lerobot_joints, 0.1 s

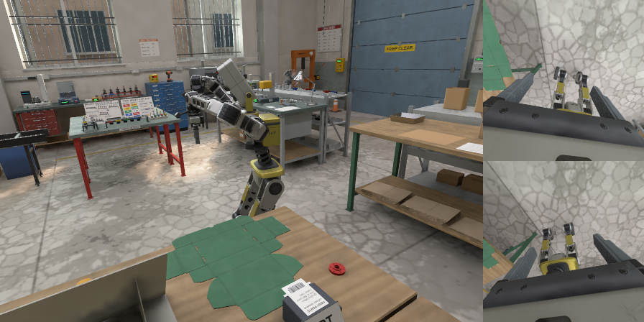R joints 144 36 -104 106 -43 98 -112, 319 -124 1220, 0 0 -100, 0 -100 0, 110. L joints 129 44 -100 108 -58 98 -115, 369 164 1156, 0 0 -100, 0 -100 0, 110. Torso joints 421. Base. Camera 427 1622 1541, -18 -92 -34, -98 21 -5
{"right_j1.pos": 144.4, "right_j2.pos": 36.0, "right_j3.pos": -103.5, "right_j4.pos": 106.3, "right_j5.pos": -43.1, "right_j6.pos": 97.5, "right_j7.pos": -111.9, "right_grip.pos": 100, "left_j1.pos": 128.5, "left_j2.pos": 43.7, "left_j3.pos": -99.6, "left_j4.pos": 108.3, "left_j5.pos": -58.3, "left_j6.pos": 97.8, "left_j7.pos": -115.5, "left_grip.pos": 100, "t1.pos": 420.9, "forward.pos": 0.0, "left.pos": 0.0, "turn_left.pos": 0.0}

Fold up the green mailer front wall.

{"right_j1.pos": 144.4, "right_j2.pos": 35.9, "right_j3.pos": -103.5, "right_j4.pos": 106.3, "right_j5.pos": -43.0, "right_j6.pos": 97.5, "right_j7.pos": -111.8, "right_grip.pos": 100, "left_j1.pos": 128.6, "left_j2.pos": 43.7, "left_j3.pos": -99.6, "left_j4.pos": 108.3, "left_j5.pos": -58.3, "left_j6.pos": 97.9, "left_j7.pos": -115.5, "left_grip.pos": 100, "t1.pos": 420.9, "forward.pos": 47.2, "left.pos": 2.8, "turn_left.pos": 7.4}
